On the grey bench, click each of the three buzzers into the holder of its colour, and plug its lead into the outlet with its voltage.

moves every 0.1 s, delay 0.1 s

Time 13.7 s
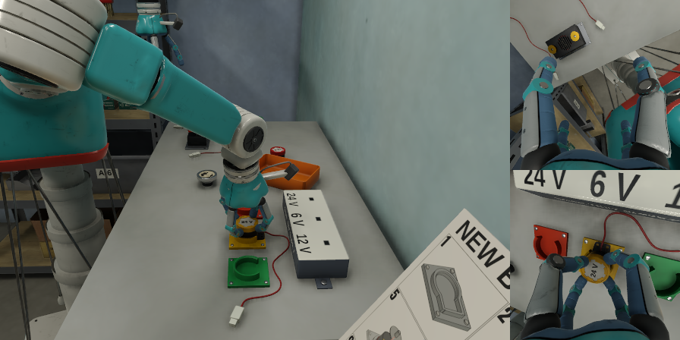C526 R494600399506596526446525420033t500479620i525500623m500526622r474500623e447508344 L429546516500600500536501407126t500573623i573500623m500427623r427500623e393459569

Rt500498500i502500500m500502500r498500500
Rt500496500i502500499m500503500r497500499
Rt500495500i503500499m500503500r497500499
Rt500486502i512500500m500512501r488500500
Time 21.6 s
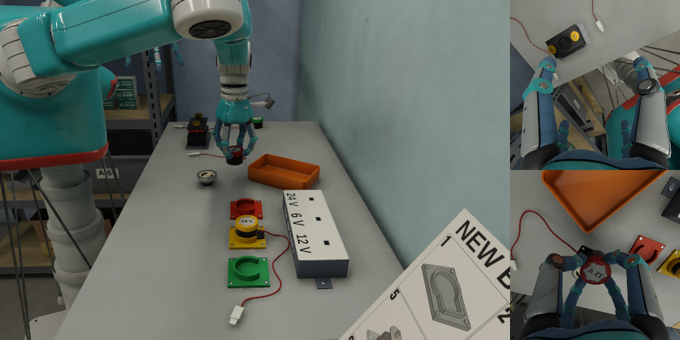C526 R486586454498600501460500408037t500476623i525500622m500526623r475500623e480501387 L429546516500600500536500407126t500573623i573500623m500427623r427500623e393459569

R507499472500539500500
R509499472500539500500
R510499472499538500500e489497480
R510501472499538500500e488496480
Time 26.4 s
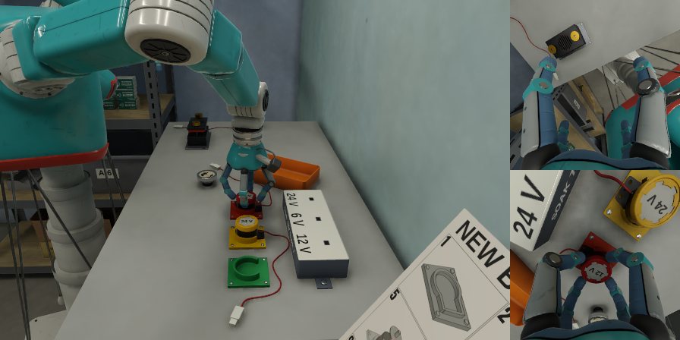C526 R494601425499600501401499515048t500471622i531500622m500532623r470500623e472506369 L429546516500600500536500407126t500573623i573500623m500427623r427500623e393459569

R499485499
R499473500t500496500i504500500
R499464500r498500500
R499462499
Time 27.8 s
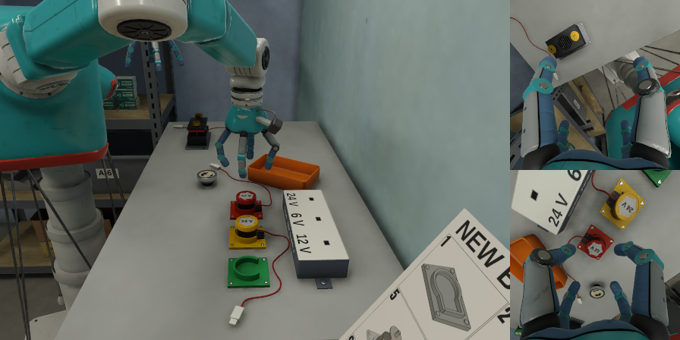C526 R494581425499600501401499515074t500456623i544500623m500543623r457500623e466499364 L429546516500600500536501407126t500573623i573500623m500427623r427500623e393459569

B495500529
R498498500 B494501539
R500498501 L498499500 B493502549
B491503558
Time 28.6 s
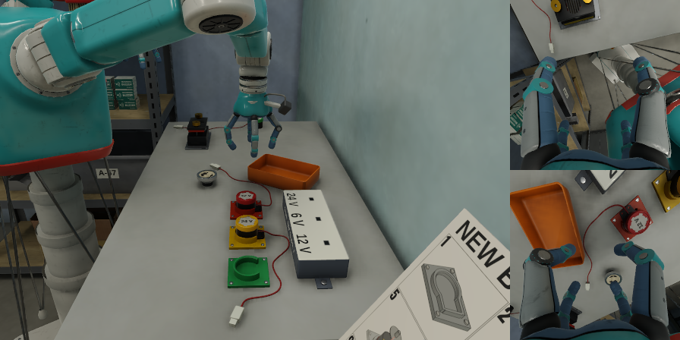C526 R497581452499600500401499490074t500456623i544500623m500543623r457500623e485499384 L411546524500600500559500419126t500573623i573500623m500427623r427500623e366459566

R500499500500499500500 L499499500 B488510597
R500499501 B489512599
B489514599
B489516595
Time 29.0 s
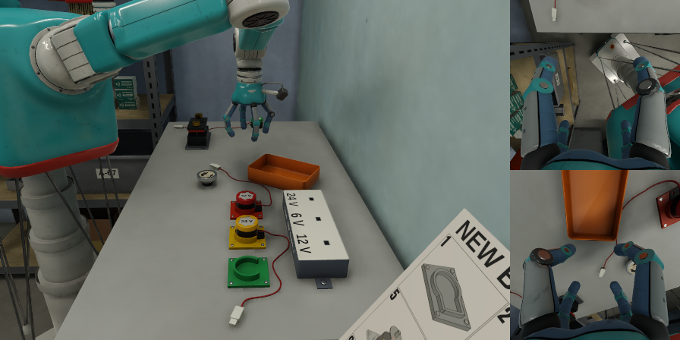C526 R494581476499600500406499467074t500456623i544500623m500543623r457500623e497500406 L394546527500600500575500434126t500573623i573500623m500427623r427500623e341459559

B490518591
B491520586
B491522576
B491524566
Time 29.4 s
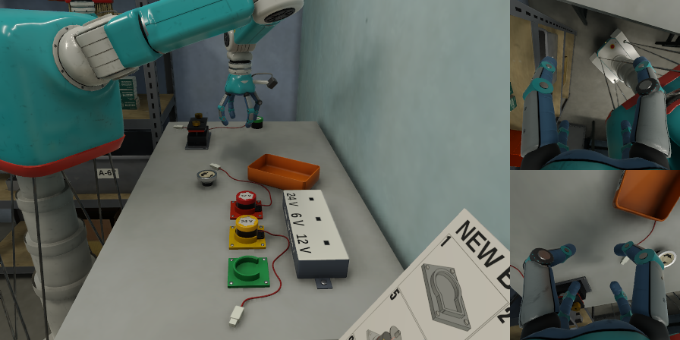C526 R489581497499600500413499450074t500456623i544500623m500543623r457500623e505499432 L381546528500600500586500449126t500573623i573500623m500427623r427500623e321459547

B493526556
R500499499 B494528546
B495529529
R501499498500501500500 L501499499 B497530517
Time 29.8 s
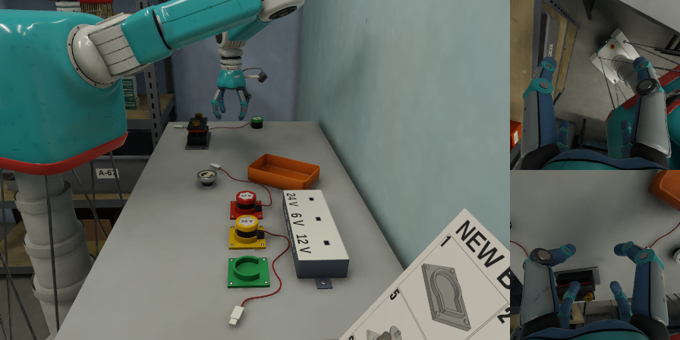C526 R482581511499600499421499439074t500456623i544500623m500543623r457500623e508499449 L371546527500600500592500462126t500573623i573500623m500427623r427500623e309459538

hold
L500499500
R500499499
hold
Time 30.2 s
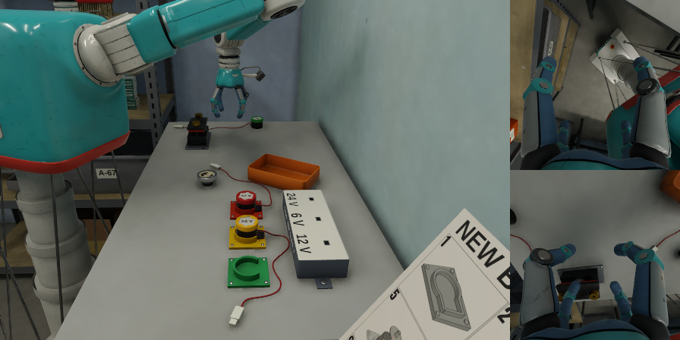C526 R481581516499600499423499436074t500456623i544500623m500543623r457500623e509499455 L370547528500600500594500465126t500573623i573500623m500427623r427500623e307459536

hold
hold
hold
R505499511500499500500 B500500500
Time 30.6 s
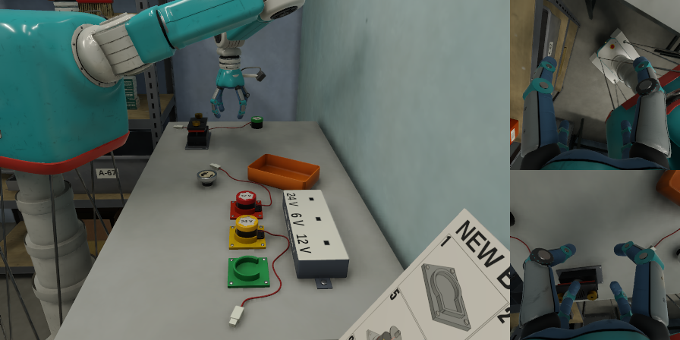C526 R481581515499600499422499437074t500456623i544500623m500543623r457500623e508499453 L370546528500600500594500465126t500573623i573500623m500427623r427500623e307459536

R511500524
R517501536500498500500
R518501543500496500500 L498499499
R518499546501496500500
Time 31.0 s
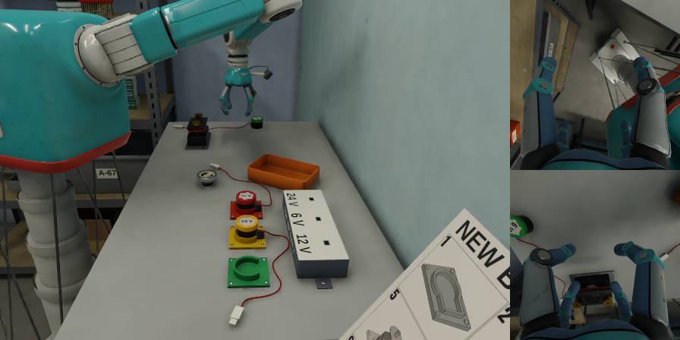C526 R488582527499600499424498435074t500456623i544500623m500543623r457500623e508501460 L371547529499600500593501464126t500573623i573500623m500427623r427500623e308459537

R521501548501497499500
R522501548501497499500e486511538 L500499500
R522501546500497500500e482512539
R521502541500498500500e482519537
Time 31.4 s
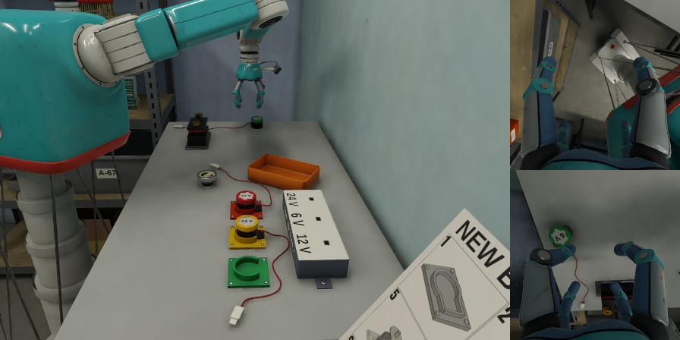C526 R496583548499600499428499431074t500456623i544500623m500543623r457500623e503506477 L370546528500600500594501465126t500573623i573500623m500427623r427500623e307459536

R520506536501498499500e482522534 L501498498
R514510525
R507512513
R503507505 L499499499
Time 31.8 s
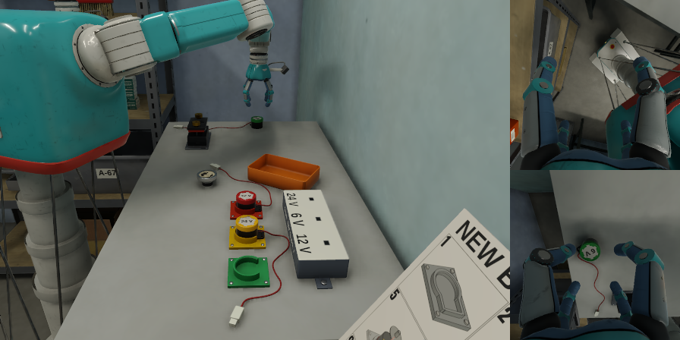C526 R503587561499600499430499429074t500456623i544500623m500543623r457500623e495514492 L370546528499600500594501465126t500573623i573500623m500427623r427500623e307459536

R501501501
hold
hold
hold
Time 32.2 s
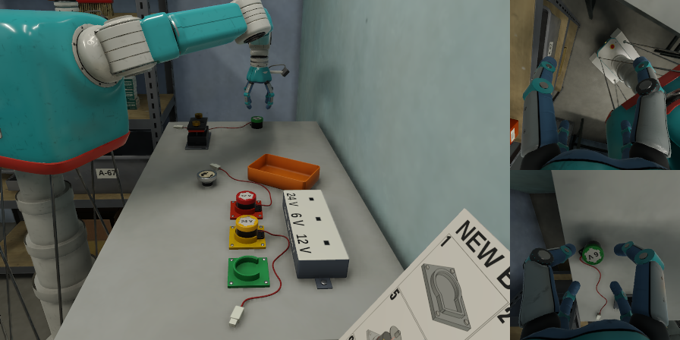C526 R504589562500600500430499429074t500456623i544500623m500543623r457500623e494516493 L370546528500600500594501465126t500573623i573500623m500427623r427500623e307459536

hold
hold
R500497499
hold
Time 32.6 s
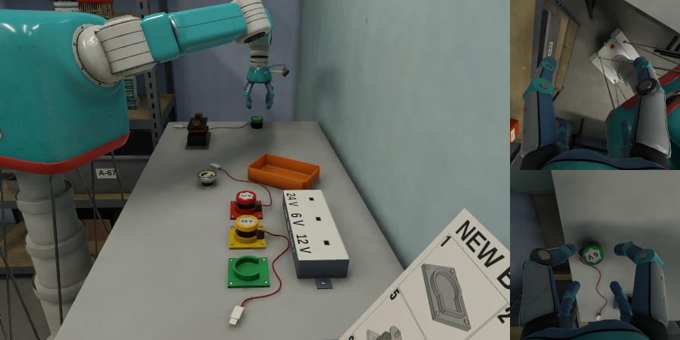C526 R504589562500600500430500429074t500456623i544500623m500543623r457500623e494516493 L370546528500600500594501465126t500573623i573500623m500427623r427500623e307459536

hold
hold
R498508501t500505500i495500500m500495500r505500500
R497517502
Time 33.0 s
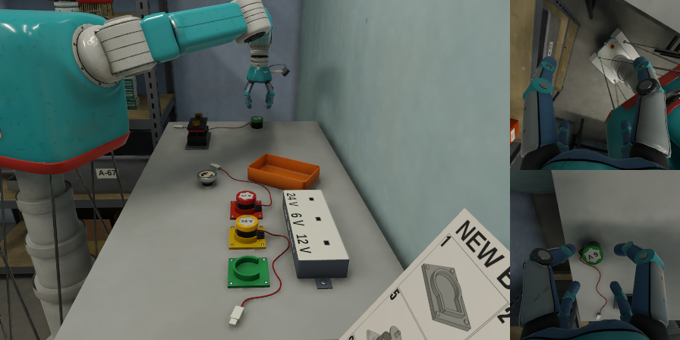C526 R504589562500600500429500429074t500456623i543500623m500543623r457500623e494516493 L370546528500600500594500465126t500573623i573500623m500427623r427500623e307459536

R497524502t500505500i495500500m500495500
R497525501t500505500i495500500m500495500r505500500
R498521500t500504500i495500500m500495500r505500500
R500514500t500504500i495500500m500495500
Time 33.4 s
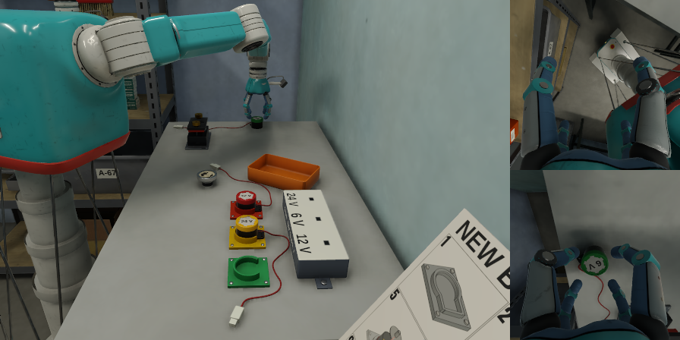C526 R502600563500600500429499429061t500463623i537500623m500537623r463500623e493522495 L370546528500600500594500465126t500573623i573500623m500427623r427500623e307459536

R500507500t500504500i495500500m500495500r505500500
Rt500504500i496500500m500495500r504500500
Rt500504500i496500500m500495500r504500500
Rt500504500i496500500m500495500r504500500
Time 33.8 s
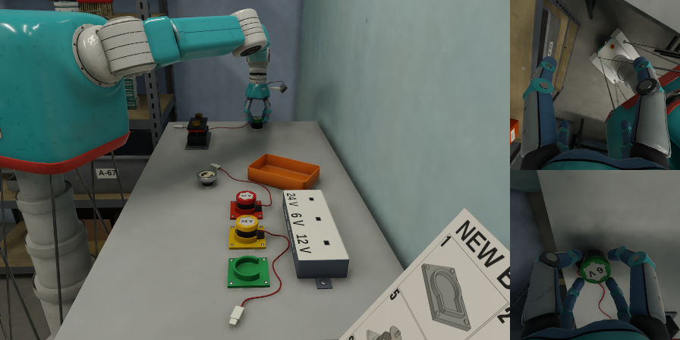C526 R503603563500600500430500429051t500468623i532500623m500532623r468500623e492524496 L370546528500600500594500465126t500573623i573500623m500427623r427500623e307459536

Rt500504500i496500500m500495500r504500500
Rt500504500i496500500m500495500r504500500
Rt500504500i496500500m500495500r504500500
Rt500499500i496500500m500501500r504500500
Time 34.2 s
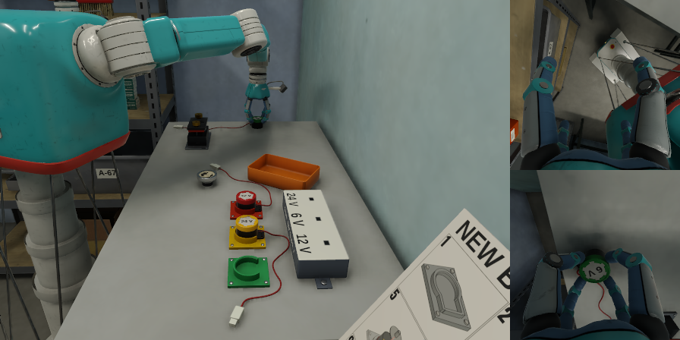C526 R503603563500600500430500429042t500472623i528500623m500527623r472500623e492524496 L370546528500600500594501465126t500573623i573500623m500427623r427500623e307459536

Rt500504499i494500499m500493498r506500499
Rt500514494i481500492m500479491r519500492
Rt500523490i470500484m500468483r530500484
Rt500524488i467500481m500466480r533500481
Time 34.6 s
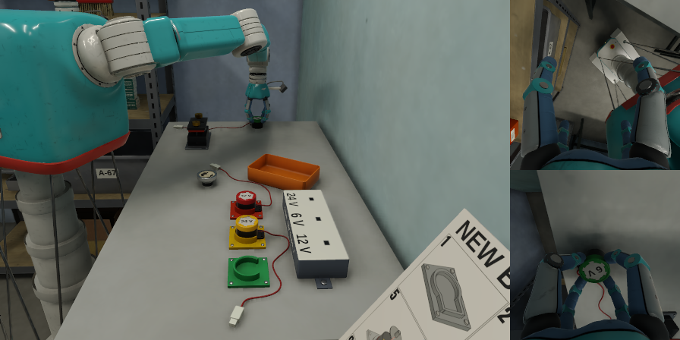C526 R503603563500600500430500429039t500473623i526500623m500526623r474500623e492524496 L370546528500600500594501465126t500573623i573500623m500427623r427500623e307459536

R499496498m500467480
R498485497501497500500
R498472495502493499500
R497459493502491499500
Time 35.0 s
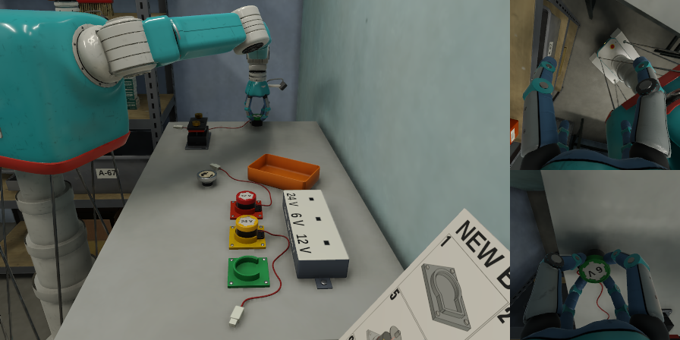C526 R502599563500600501432500427037t500474622i525500622m500525623r475500622e493522495 L370546528499600500594501465126t500573623i573500623m500427623r427500623e307459536

R495452492502489498500
R495450491502489498500
R495451491502489498500
R496452492501489498500
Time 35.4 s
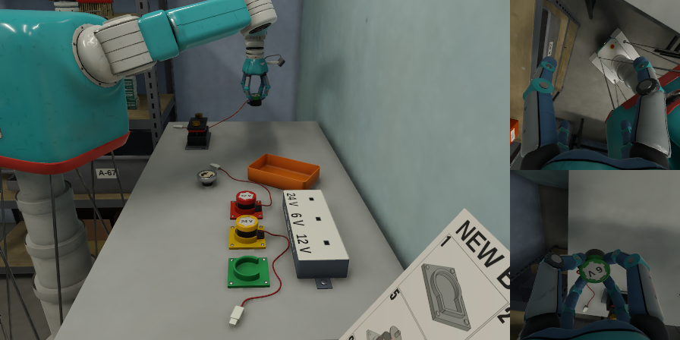C526 R501579560502600504444505417037t500474622i525500622m500525623r475500622e497510488 L370546528500600500594500465126t500573623i573500623m500427623r427500623e307459536

R496453492501489498500
R495455492501490498500e500477486
R496456492501490498500e498477488
R496456491502490497500
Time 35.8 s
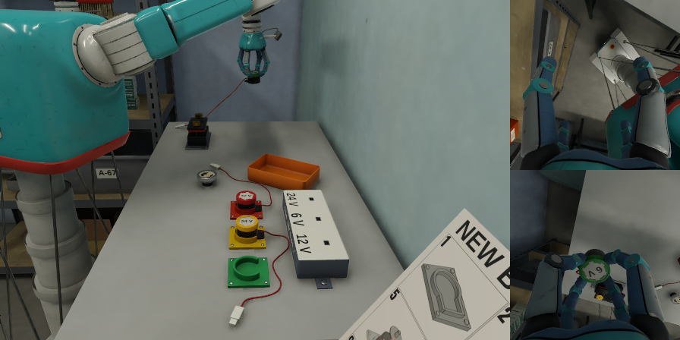C526 R499559557505600507459508409037t500474622i525500622m500525623r475500622e498500482 L370546528499600500594501465126t500573623i573500623m500427623r427500623e307459536

R497458489502490497500
R498460486501490498500
R499463483501491498500
R499466480501491497500
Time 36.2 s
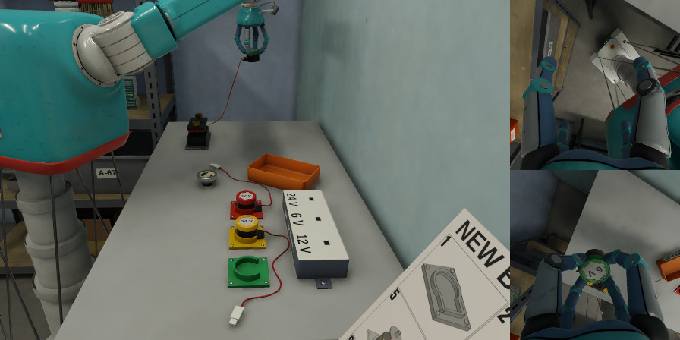C526 R498542552507599510474512404037t500474622i525500622m500525623r475500622e498492475 L370546528499600500594501465126t500573623i573500623m500427623r427500623e307459536

R500469476501491497500
R502474473501492497500
R503478471501492497500
R503480469501493498500
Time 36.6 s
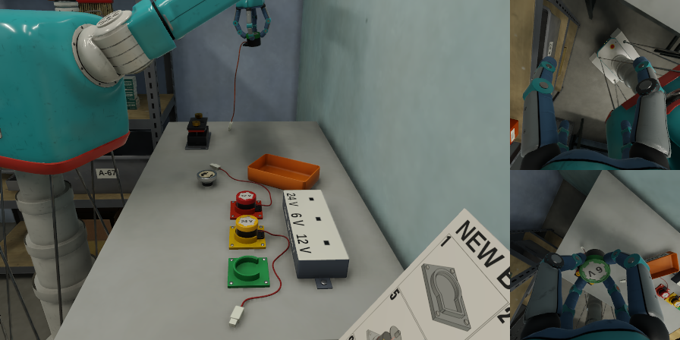C526 R498529541510599513487515402037t500474622i525500622m500525623r475500622e500487465 L370546527500600500594501465126t500573623i573500623m500427623r427500623e307459536

R502482468501494498500
R501482469501494498500
R501482470501494498500
R500482470500495498500
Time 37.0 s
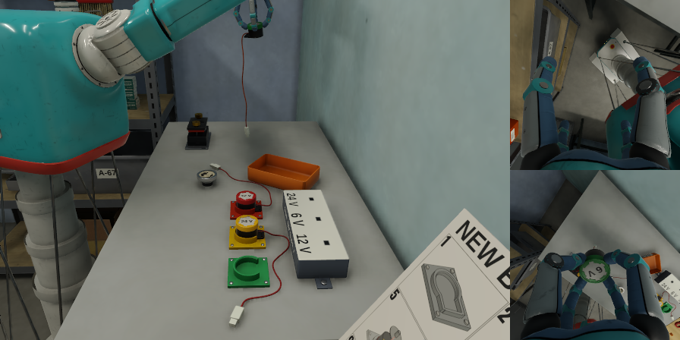C526 R499522528512598516497517401037t500474622i525500622m500525623r475500622e503487451 L370546527500600500594500465126t500573623i573500623m500427623r427500623e307459536

R498483472500496498500
R496484476501497498500
R496487482501497499500
R498492490
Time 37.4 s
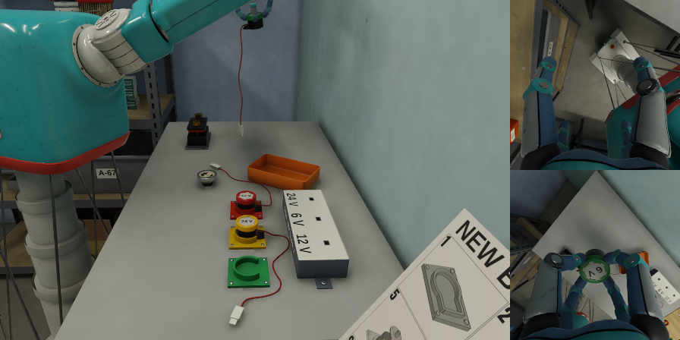C526 R499515517514597518504518402037t500474622i525500622m500525623r475500622e504487441 L370546527500600500594500465126t500573623i573500623m500427623r427500623e307459536

hold
hold
hold
hold
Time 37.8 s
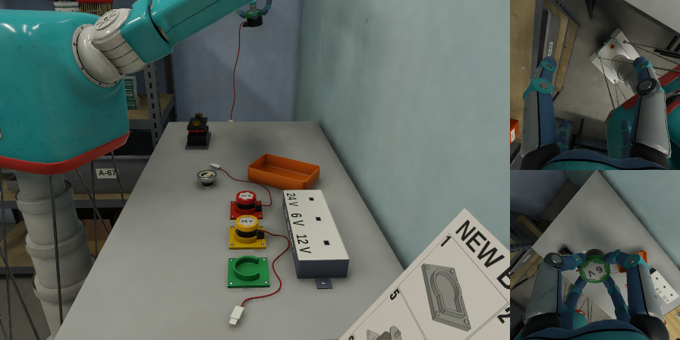C526 R498514516514597518505518402037t500474622i525500622m500525623r475500622e504487439 L370546528500600500594500465126t500573623i573500623m500427623r427500623e307459536

hold
hold
R499499499
hold
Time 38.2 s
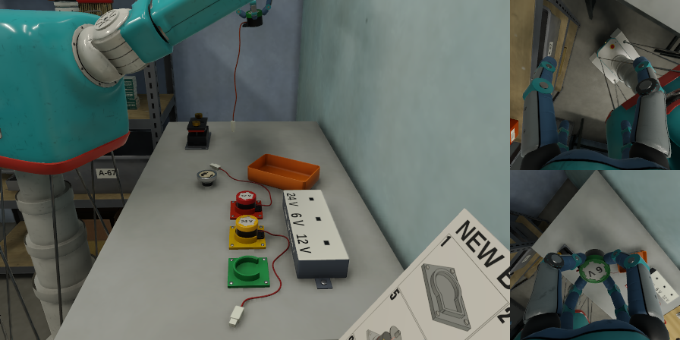C526 R498514516514597518505518402037t500474622i525500622m500525623r475500622e504487439 L370546527500600500594501465126t500573623i573500623m500427623r427500623e307459536

hold
hold
hold
B499500496
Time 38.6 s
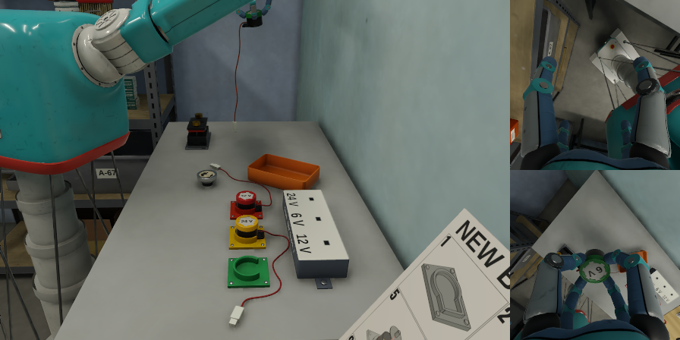C526 R498514515514597518505518402037t500474622i525500622m500525623r475500622e504487439 L370546527500600500594501465126t500573623i573500623m500427623r427500623e307459536

B495501487
B491500476
B487499468
R500498498 B483498457
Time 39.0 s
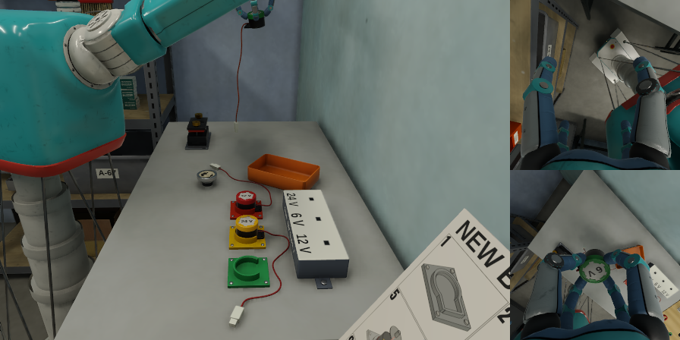C526 R500514506515597518499518402037t500474622i525500622m500525623r475500622e502487431 L372546525500600500591501459126t500573623i573500623m500427623r427500623e309459537

R501499499 L501499500 B479498446
B477497435
R499499498 B475495426
B474494418
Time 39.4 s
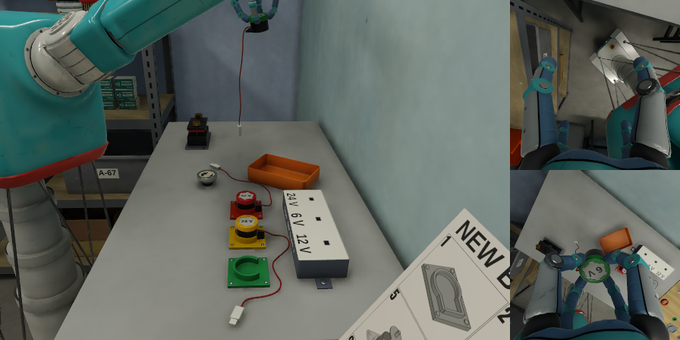C526 R500514477517597515484518403037t500474622i525500622m500525623r475500622e492488405 L377546515500600500584501446126t500573623i573500623m500427623r427500623e317459537

R500499500 L500499500 B473493406
R501498498500501500500 B473493397
B473491397
L500499500 B475489401
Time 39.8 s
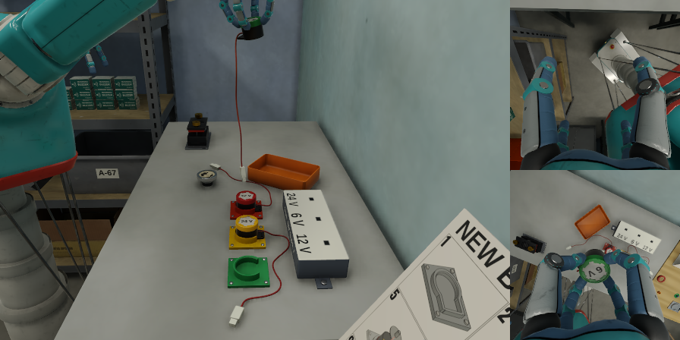C526 R495514440520597511465518408037t500474622i525500622m500525623r475500622e474488373 L382546502500600500572501431126t500573623i573500623m500427623r427500623e326459535

B478488406
B480487413
B483486422
R500499502 B486484432
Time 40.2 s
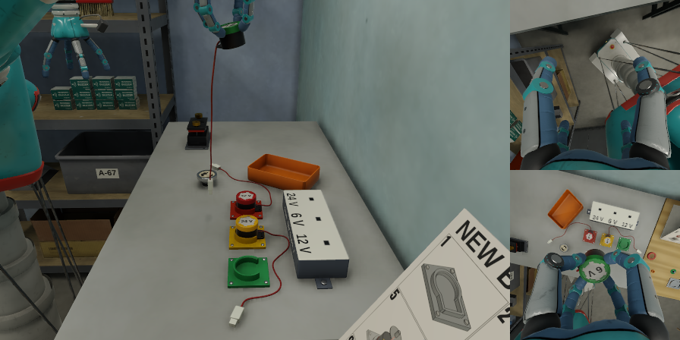C526 R487514413522597508451518415037t500474622i525500622m500525623r475500622e452488346 L386546492500600501560501420126t500573623i573500623m500427623r427500623e337459533

B490483446
B494482464
R500499501 L500499501
R500499502
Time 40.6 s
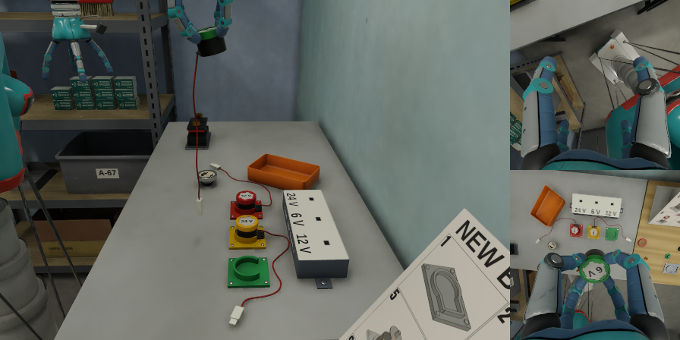C526 R480514393522597505440518422037t500474622i525500622m500525623r475500622e437488332 L390546485500600501549501413126t500573623i573500623m500427623r427500623e346459532

R500499502499499500500 L499499501
hold
hold
hold
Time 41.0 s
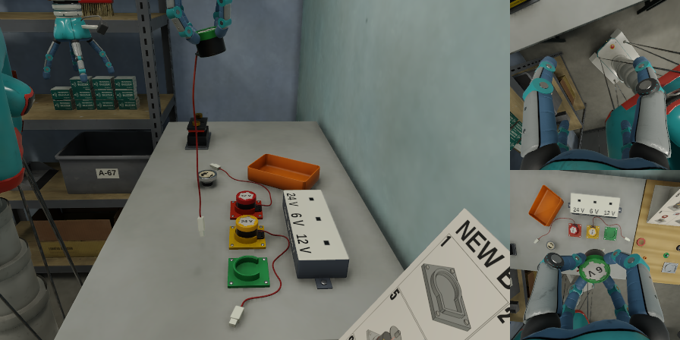C526 R480514393522597504440517422037t500474622i525500622m500525623r475500622e436487331 L390546485500600500549501413126t500573623i573500623m500427623r427500623e348459532

hold
hold
B500500500
hold
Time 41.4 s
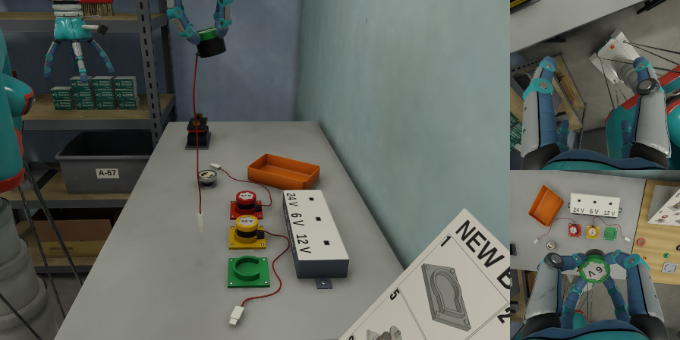C526 R480514393522597504440517422037t500474622i525500622m500525623r475500622e436487331 L390546485500600500549501413126t500573623i573500623m500427623r427500623e348459532

hold
R488505500500499501500
R476511502499497501500
R471517504498496502500
